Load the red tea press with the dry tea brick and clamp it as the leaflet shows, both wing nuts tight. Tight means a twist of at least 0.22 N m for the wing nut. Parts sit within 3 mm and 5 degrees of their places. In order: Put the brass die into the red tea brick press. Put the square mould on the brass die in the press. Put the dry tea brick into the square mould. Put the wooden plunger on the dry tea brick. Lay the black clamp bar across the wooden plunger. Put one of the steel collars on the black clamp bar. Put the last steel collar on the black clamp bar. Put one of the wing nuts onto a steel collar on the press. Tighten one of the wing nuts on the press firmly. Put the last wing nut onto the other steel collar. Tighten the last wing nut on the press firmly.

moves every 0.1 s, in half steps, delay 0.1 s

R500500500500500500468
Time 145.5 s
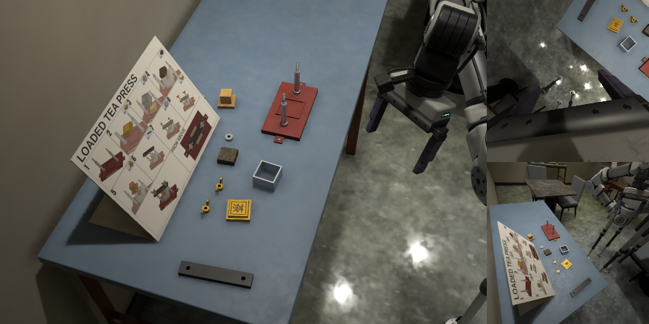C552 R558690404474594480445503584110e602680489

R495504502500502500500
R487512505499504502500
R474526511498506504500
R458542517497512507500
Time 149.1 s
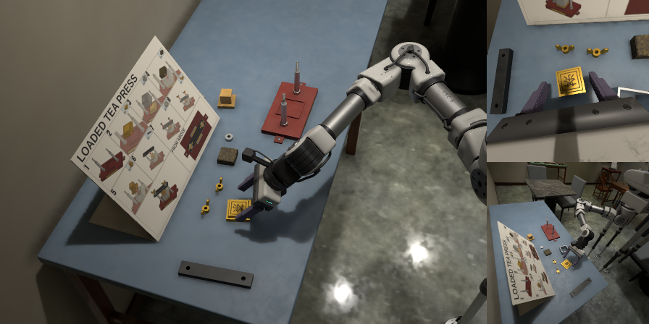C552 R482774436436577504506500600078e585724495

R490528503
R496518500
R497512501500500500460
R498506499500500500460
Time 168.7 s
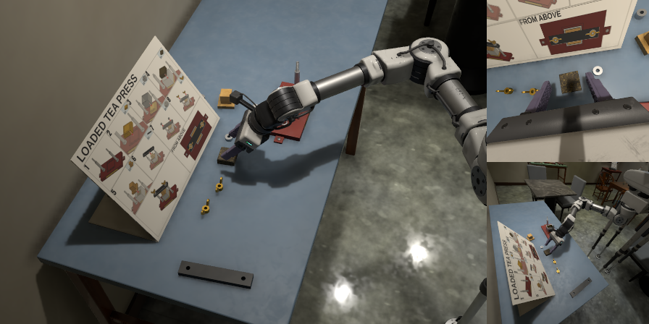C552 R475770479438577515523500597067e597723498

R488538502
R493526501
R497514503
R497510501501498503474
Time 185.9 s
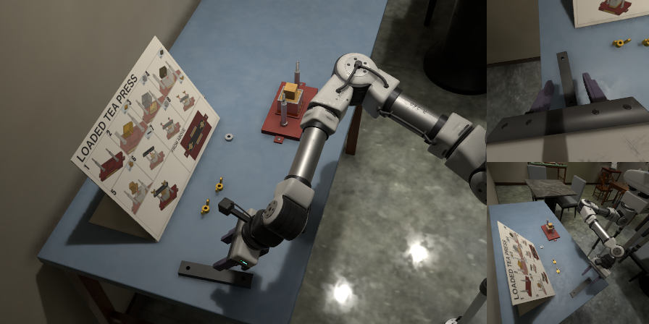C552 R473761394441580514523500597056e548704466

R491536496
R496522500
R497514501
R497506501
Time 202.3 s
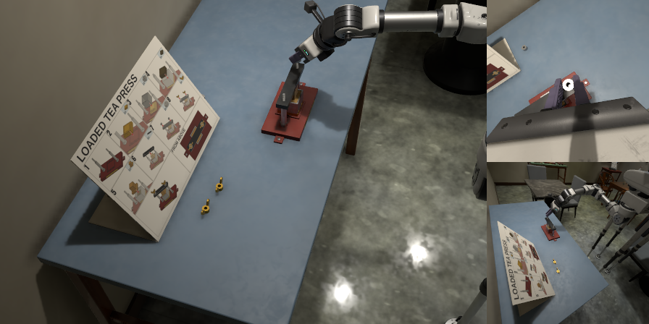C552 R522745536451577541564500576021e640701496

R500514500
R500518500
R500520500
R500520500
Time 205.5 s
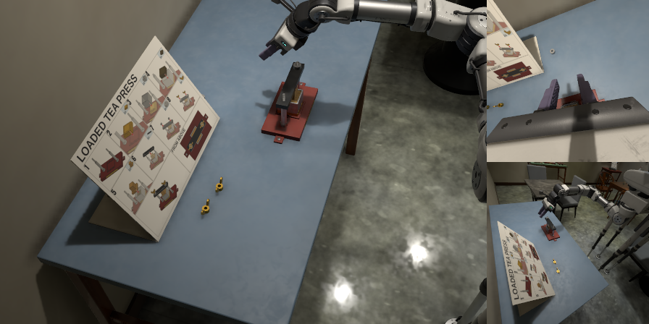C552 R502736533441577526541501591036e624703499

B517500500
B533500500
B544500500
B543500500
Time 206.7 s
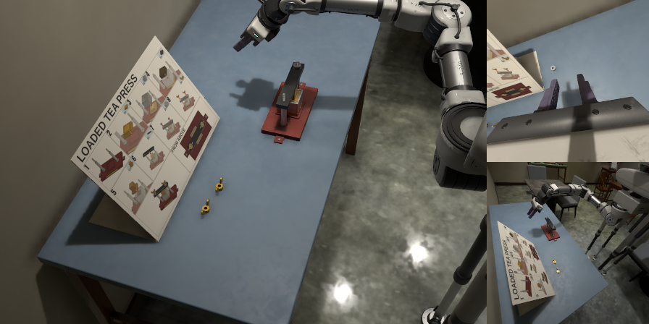C552 R485736542441577526541501591036e607703509

R492506499500496500510
R480516496500492500500
R463530491500484500500
R444544488500476500500
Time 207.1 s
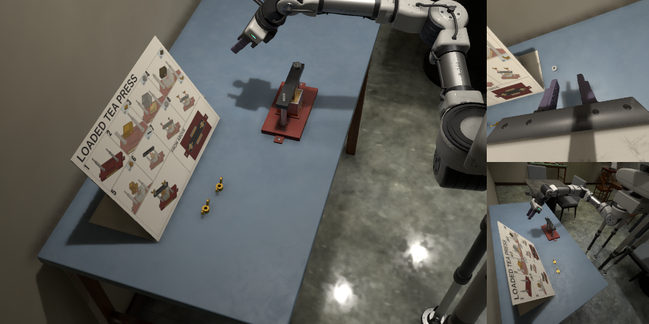C552 R481739542440576522535501594036e604705509

R426560485500466500500
R415570480500462500500
R417576481500464500500
R426574485502470501500
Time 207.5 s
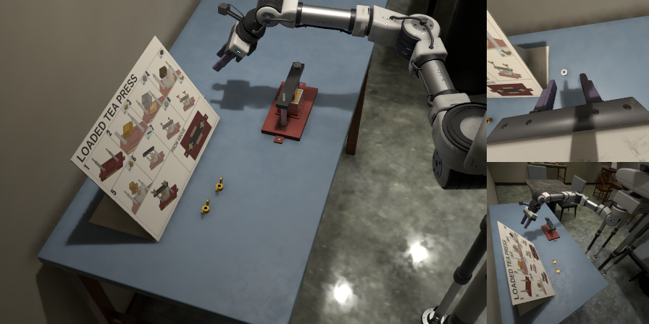C552 R465753538436577507511501599046e588717510

R445566491502478501500
R466556494500488500500
R482540497500496500500
R490528498
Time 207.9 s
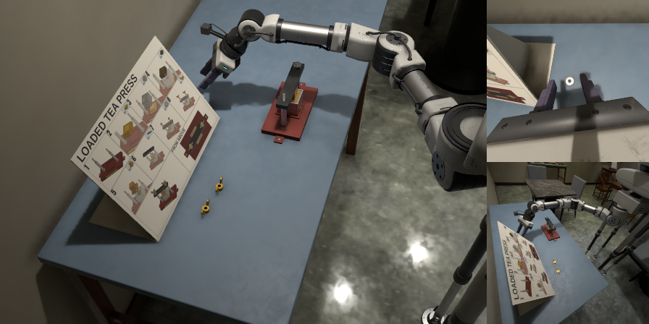C552 R457764537436577500500501600046e580724508

R494516500
R497510501
hold
hold
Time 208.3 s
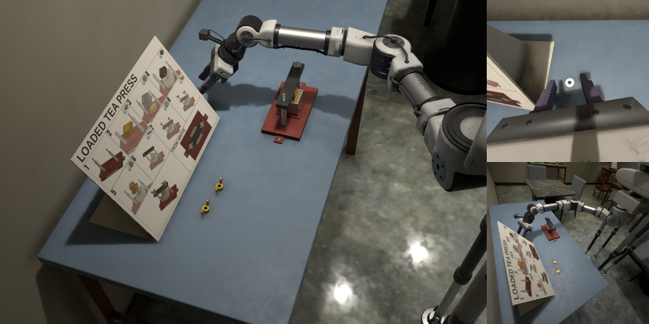C552 R455767537436577500501500600046e578726508

R500500500
hold
hold
R496512498
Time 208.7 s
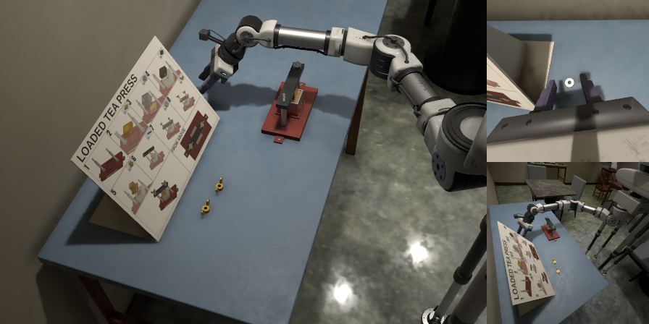C552 R455767537436577500501500600046e578726508

R494524500500498500500
R490538498
R488544497
R488538497
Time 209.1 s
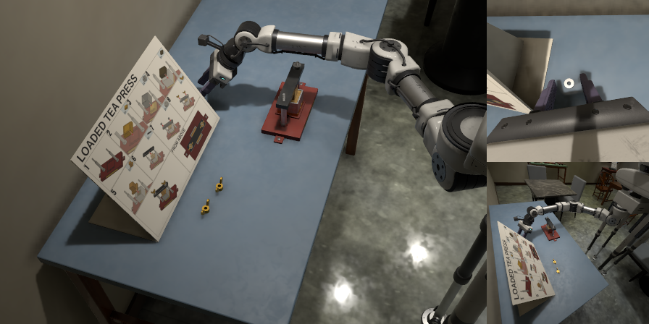C552 R453774537436577500500500600046e576730507

R492528499
R496514500
R497510501502500501460
R500506500500500500460
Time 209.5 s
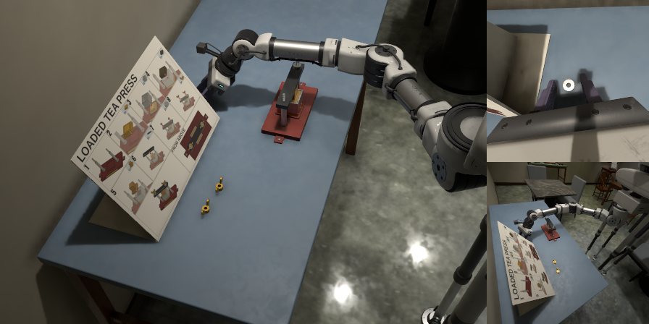C552 R452778537436577500500500600046e575732506

R500504500500500500460
hold
R500500500
R500500500500500500464
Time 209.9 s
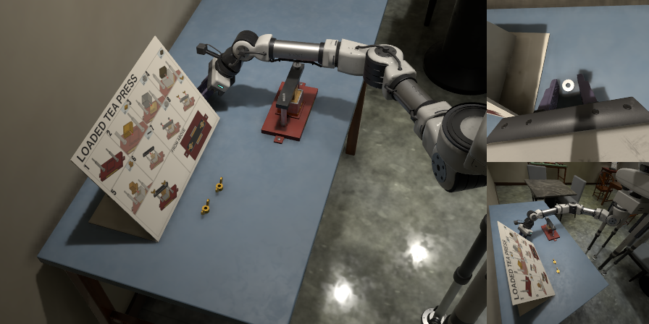C552 R452779537436577500500500600029e575732506

hold
R500500500
hold
hold
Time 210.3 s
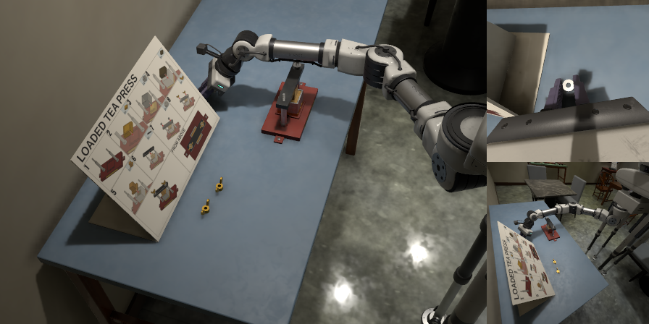C552 R452779537436577500500500600021e575732506

R500488500
R503472499
R508450497500502500500
R519434491500504500500
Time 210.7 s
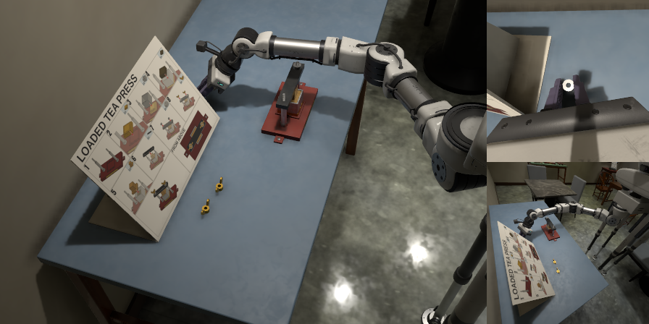C552 R453773536436577500500500600021e576729507

R546428478500508500500
R571432464500512500500
R593440454500514500500
R603446445500516500500
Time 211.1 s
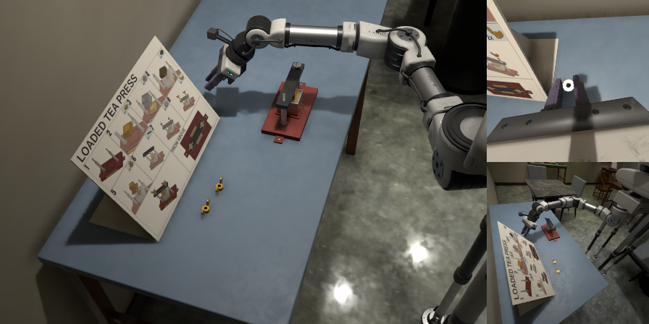C552 R463761531436576505507499600021e587722510

R608450443498518499500
R608450443498518499500
R608448443498518499500
R607448445500518500500
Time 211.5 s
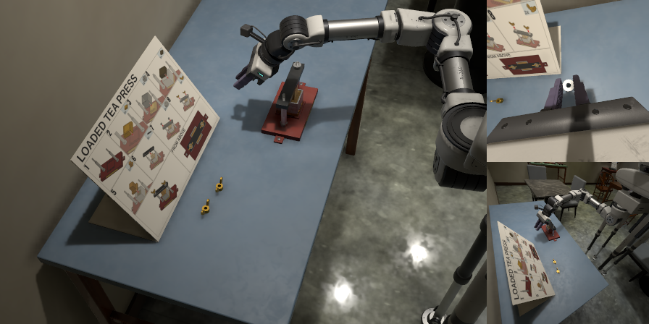C552 R486750519437576513520499598021e610711510

R602452447498518499500
R591458451499516497500
R572472461499512497500
R553488472500508500500
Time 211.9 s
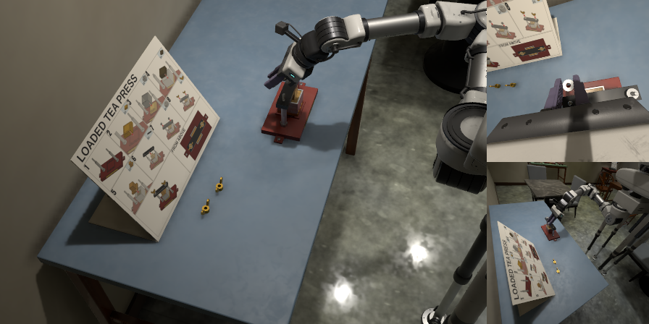C552 R507741507439577521532499595021e633700502

R530506484
R514516493500502500500
R505516498
R502510501
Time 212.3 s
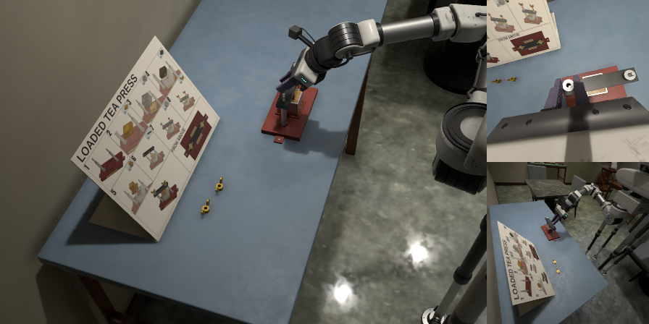C552 R511742505440576523534499594021e636701501

hold
hold
hold
hold
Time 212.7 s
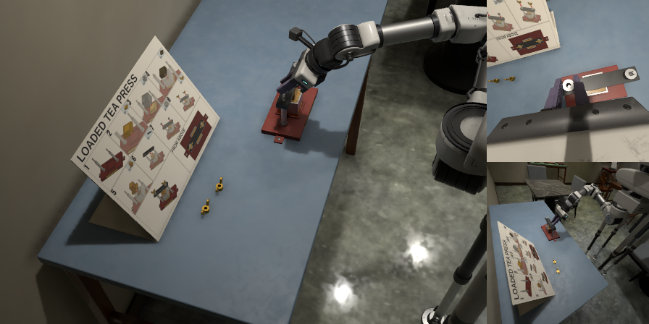C552 R512743505440576523534499594021e637701501

hold
hold
hold
R499508497
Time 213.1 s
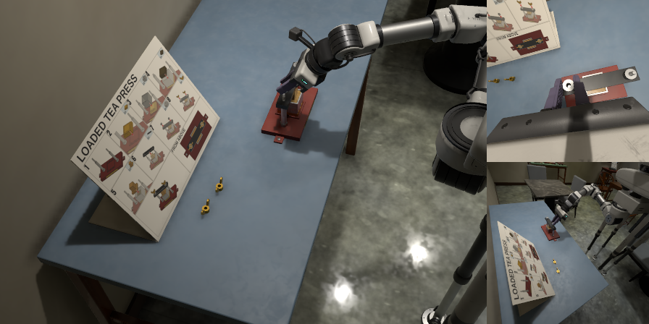C552 R512743505440576523534499594021e637701501

R499514497
R499516497
R500514500
R500516500
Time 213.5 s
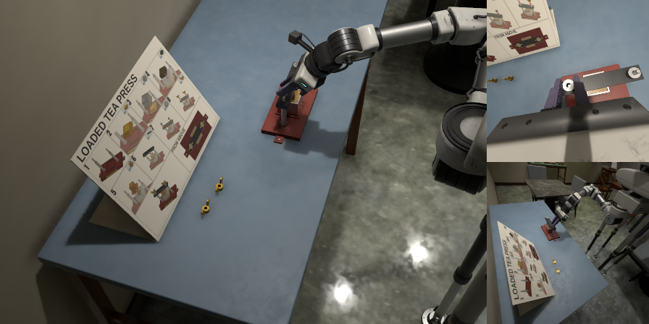C552 R511746505440576523534499594021e636703501

R501518498
R499520497
R500520500
R500516500
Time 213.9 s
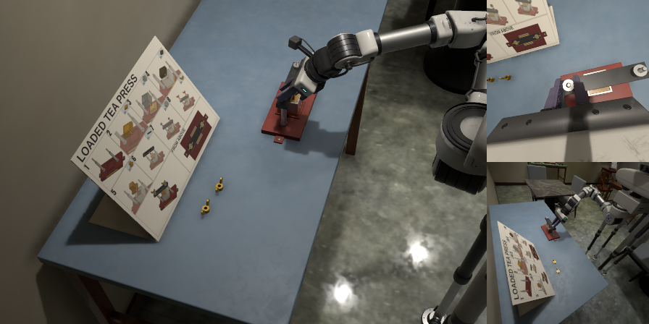C552 R511750505440576523534499594021e636704502

R500510500
hold
hold
R500502500500500500515
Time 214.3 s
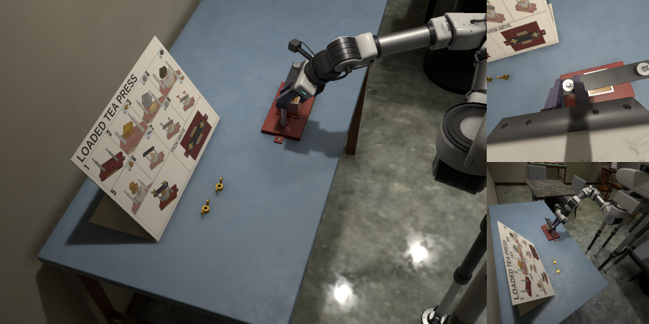C552 R511751505440576523534499594021e636705502

R500500500
hold
hold
hold
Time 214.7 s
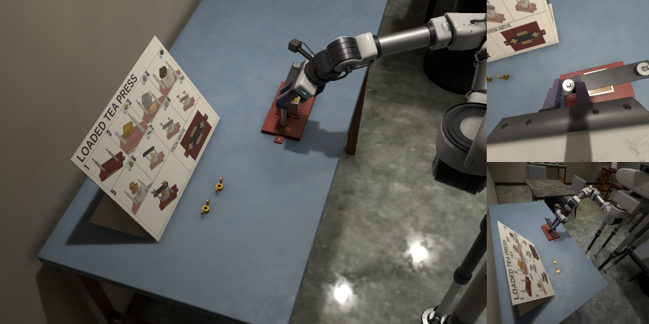C552 R511751505440576523534499594032e636705502

hold
hold
hold
R500488500
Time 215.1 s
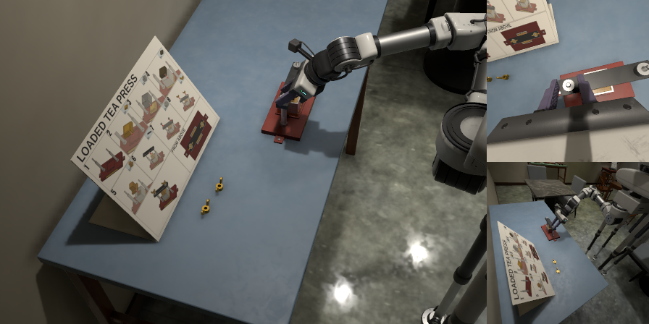C552 R511751505440576523534499594036e636705502

R499476497498498499508
R492462488498492495500
R480456475499484493500
R466470456498472488500
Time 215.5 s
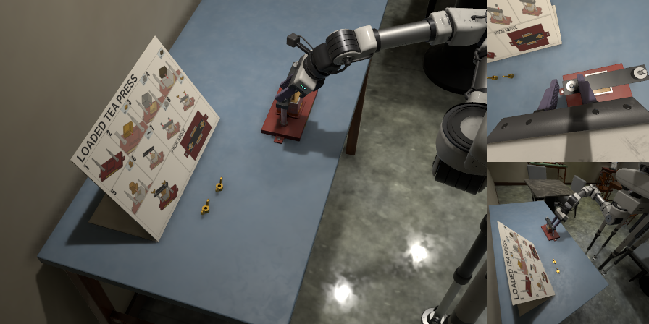C552 R510746503440578520531499595040e635703502

R457492437496462483500
R447508424496454479500
R441516417499448476500
R440518415501446477500
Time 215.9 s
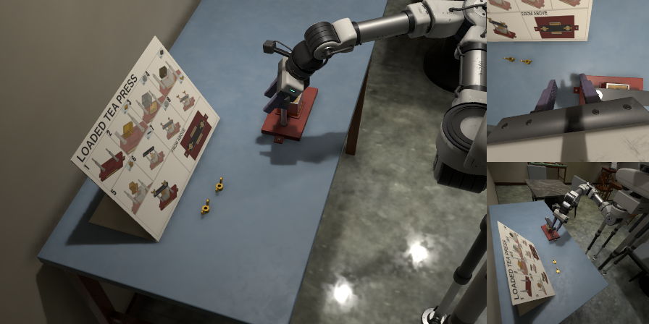C552 R499745487450586500497499600044e616699507

R442516415504446476500
R442514415505446476500
R441516417507444477500
R442516420509444478500
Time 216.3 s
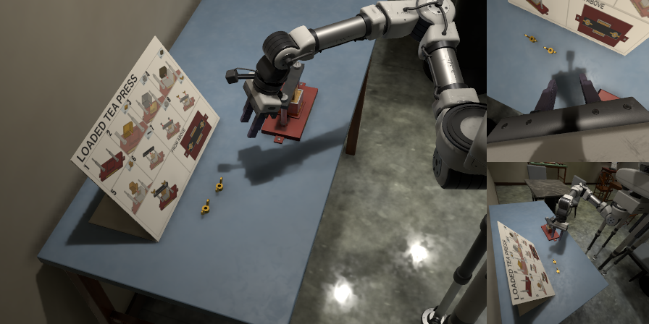C552 R488748472466593487464499593044e597698508

R441514422513446479500
R441514422515446480500
R441516424516446483500
R442516426518446483500
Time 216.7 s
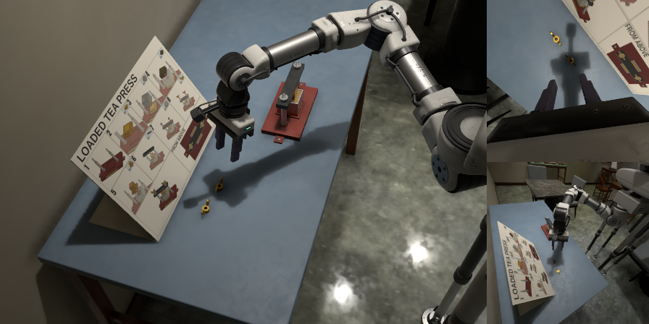C552 R475751455486598486430500571044e569697502

R443520429519448486500
R450538438517456490500
R460556451516466493500
R475562470510478497500
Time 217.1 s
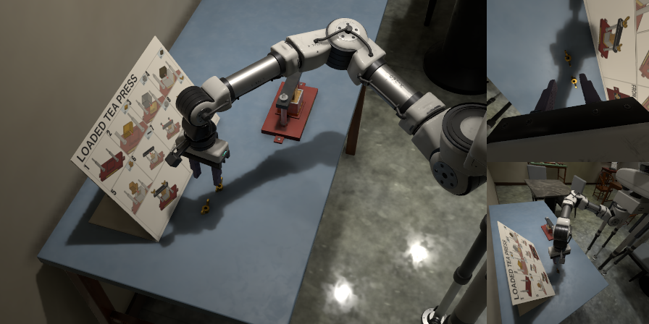C552 R463759440500600498409501541044e542699486

R487554484504488500500
R495540496
R499526497
R500516500500500500500
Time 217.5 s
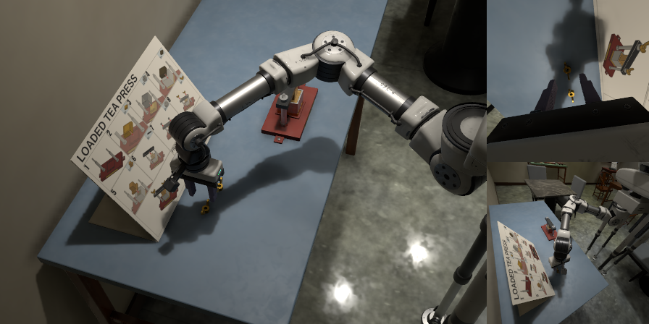C552 R461767438500600500407500536044e539703484

R500508500
hold
hold
hold
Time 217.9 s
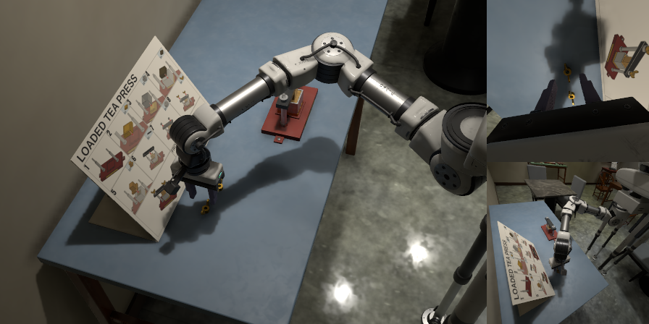C552 R461769438500600500407500536044e538704484

hold
hold
R500510500
R500520500
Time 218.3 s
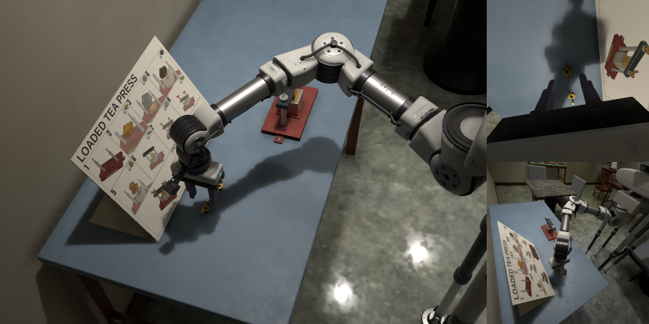C552 R461769438500600500407500536044e538704484

R501530498500498500500
R501534498
R501536498
R500532500
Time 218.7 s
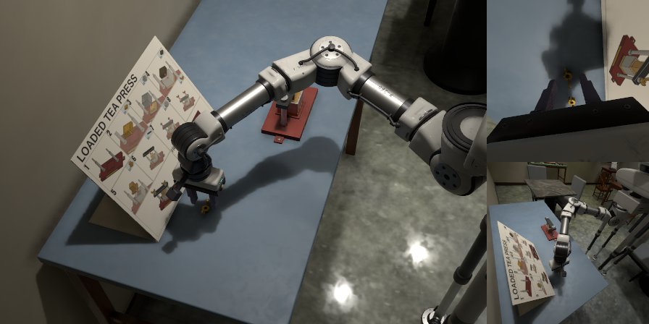C552 R461776438500600500406500535044e538708484

R500526500
R500520500
R500514500
R500508500499500502460
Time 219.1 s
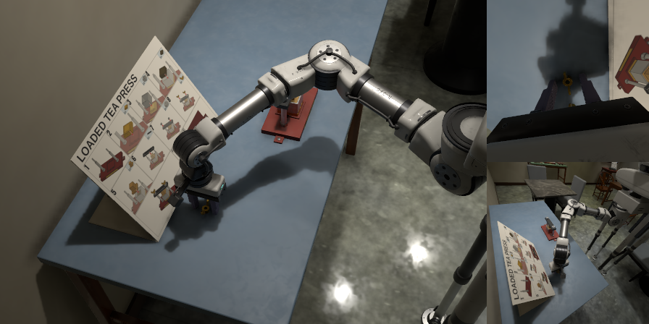C552 R461780438500600500406500535044e537709484

R500504500499500502460
R500502500500500500460
R500502500
hold
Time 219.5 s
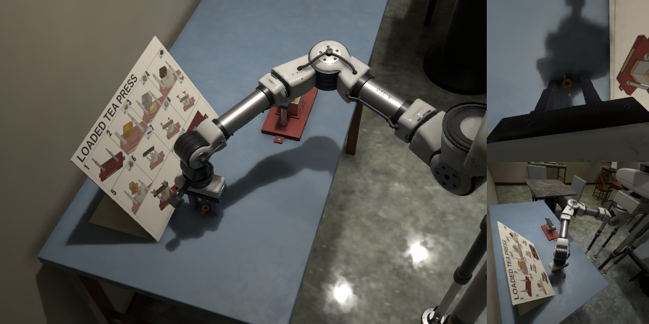C552 R461781438500600500406500535037e538710485

R500500500500500500470
hold
R500500500
hold
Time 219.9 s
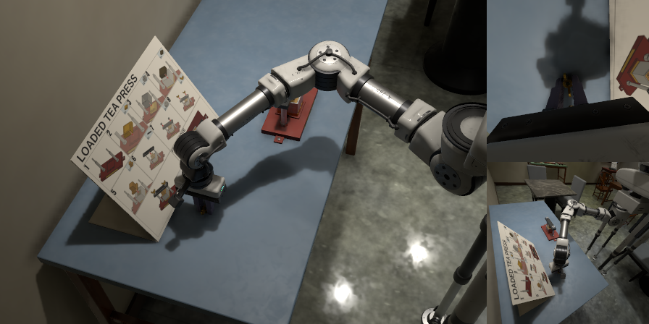C552 R461781438500600500406500535017e537710484

hold
hold
R500488500
R501472503
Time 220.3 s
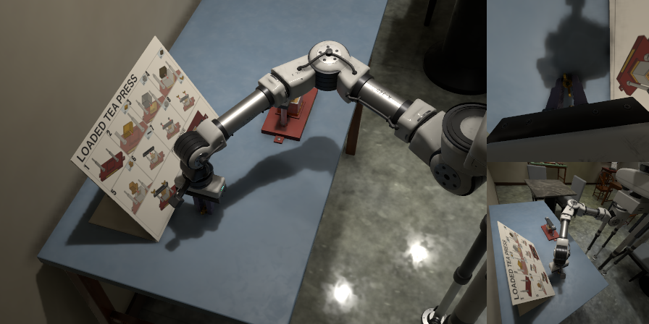C552 R461781438500600500406500535017e537710484

R504446506
R511426515500498500500
R527418535500492500500
R544424557500488500500
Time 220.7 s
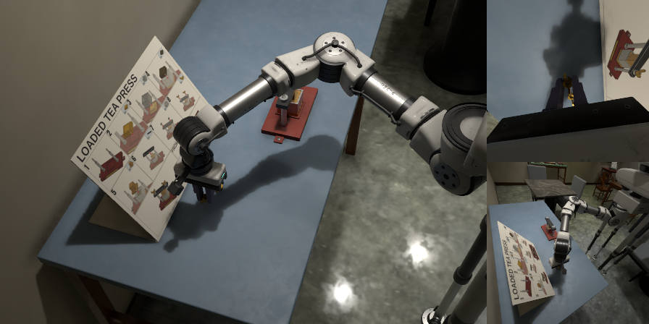C552 R464767441499600500406499533017e542703487

R560438581501484498500
R571452594499480497500
R577460601499478497500
R580464604498478499500
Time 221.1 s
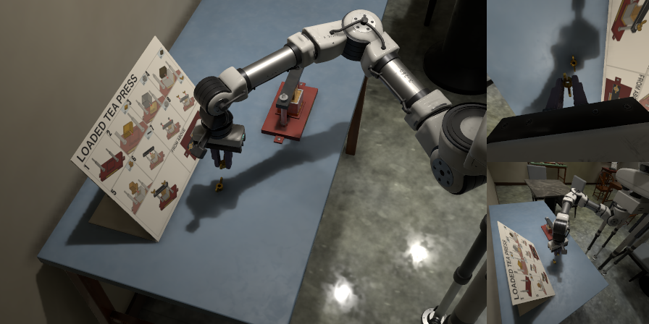C552 R476757457500600500402500522017e555698495

R580464604501478498500
R580464604501478498500
R579464602501478498500
R579464602500480500500
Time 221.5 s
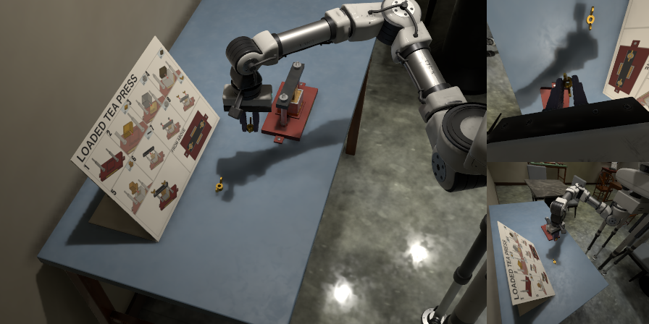C552 R495748481500600500400500504017e582695505

R574466598500480500500
R569470591501482498500
R556482573501484498500
R541494554501488498500
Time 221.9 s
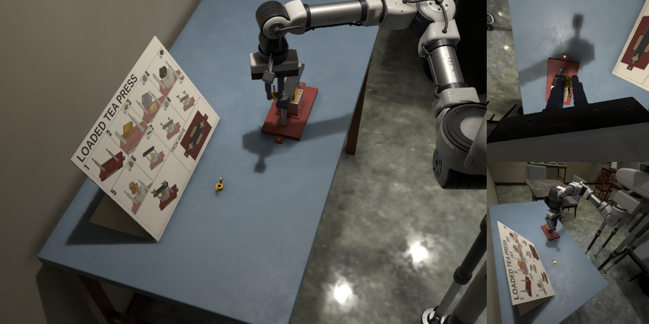C552 R510742500500600501400500490017e599696507

R524508531
R509516515500498500500
R503516503
R500512500
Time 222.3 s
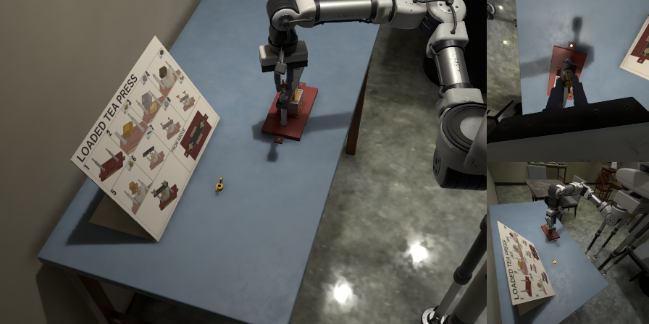C552 R513745504500600501401500487017e602698508

hold
hold
hold
hold
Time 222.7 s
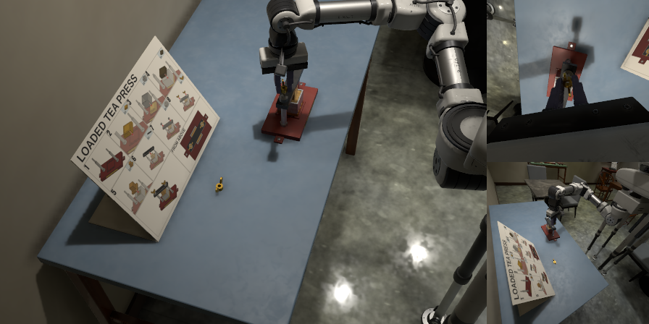C552 R513745504500600501401500487017e602698508

hold
hold
hold
R500506500
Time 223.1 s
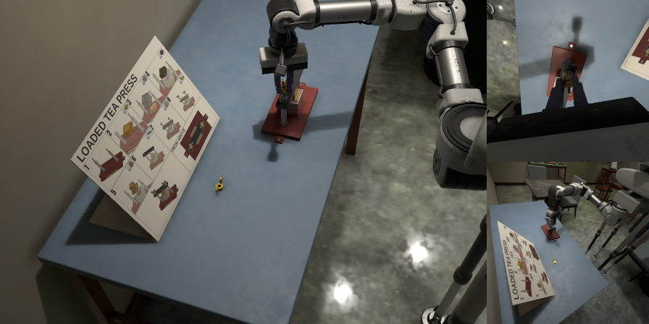C552 R513745504500600501401500487017e602698508

R500510500500498500500
R500512500
R500512500
R500510500
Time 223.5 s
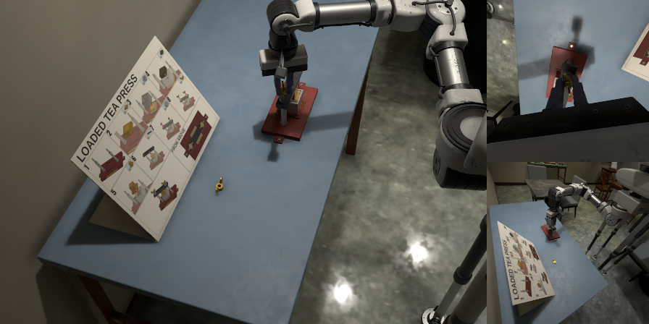C552 R513747504500600501401500487017e602699508

R500510500
R500508500
R500508500
hold
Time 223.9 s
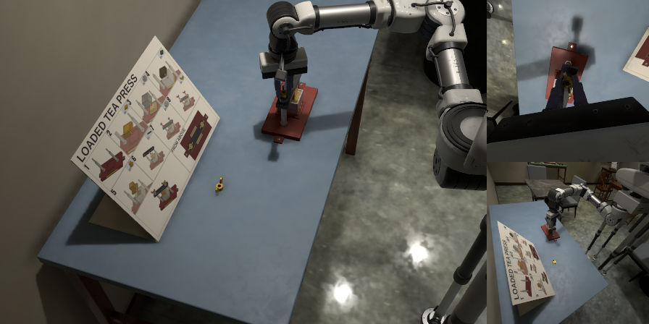C552 R513749504500600501401500486017e602700508

hold
R500502500500526500500
R500502500500554500500
R500502500501582498500
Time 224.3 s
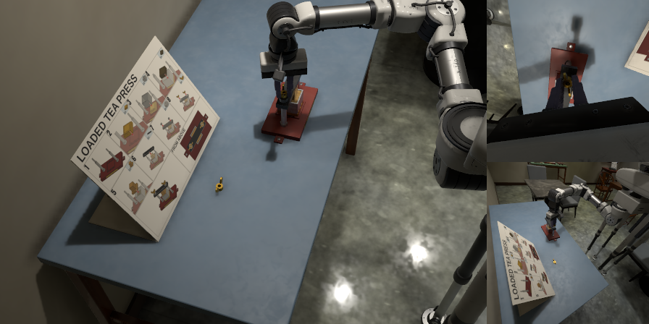C552 R513749504500600500400500505017e603699508

R500500500501600498500
R500500500501612498500
R500500500503614499500
R500500500503614499500
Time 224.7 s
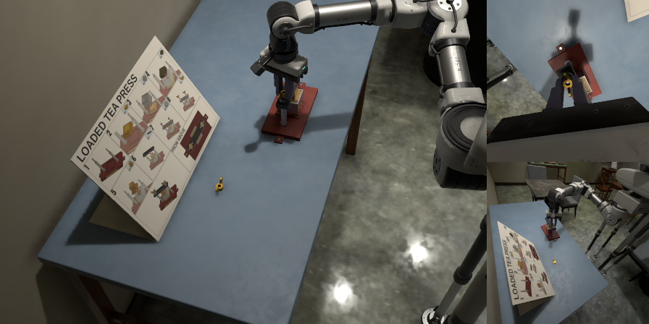C552 R513749504500600500431500573017e603694507

R500500500501614498500
R500500500501614498500e500500500
R499500502501610498500e501508503
R499500502501594498500
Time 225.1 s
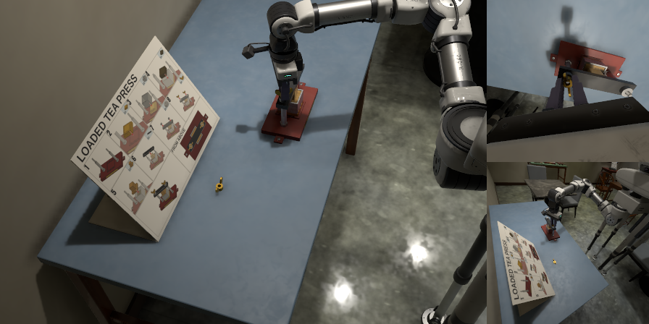C552 R513749504501600499505501600017e603692506

R499500502502572501531
R499500502502540501500
hold
hold
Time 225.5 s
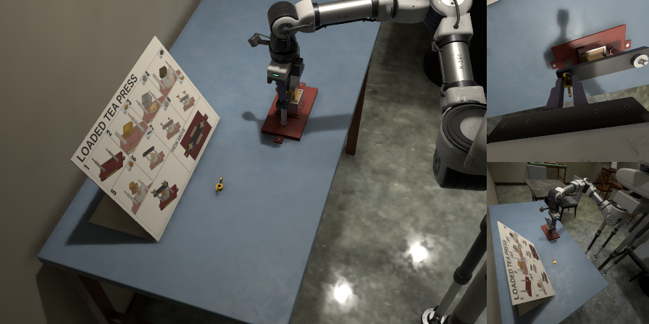C552 R513749504500600499538501593018e603689505

hold
hold
hold
hold
